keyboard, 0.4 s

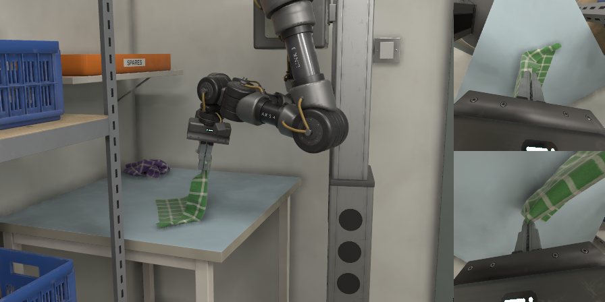R -81 293 1640, -25 97 -7, -38 -16 -91, 2. L -67 292 1385, -18 97 16, -98 -17 -9, 2. Base. Camera 1236, 0 18 98, 100 1 0

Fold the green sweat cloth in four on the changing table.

R> d38 f25 w3 e2 l3 x1 L> d38 f26 w3 l5
